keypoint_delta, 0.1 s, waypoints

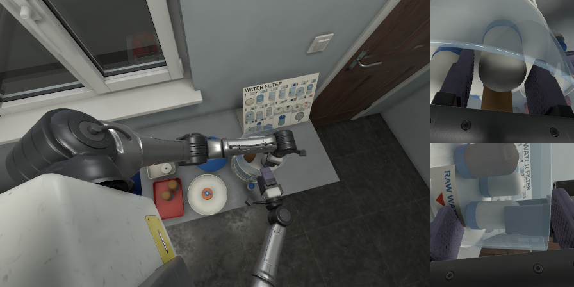R 205 787 159, -24 17 96, -4 -98 17, 94. L 245 787 240, 0 100 0, -30 0 -95, 56. Base. Head 60 69. Camera 1820, 0 93 36, 100 0 0

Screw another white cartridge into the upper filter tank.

R499502498501505497499505501 L500500499512501519488500482 B500500500 E499500
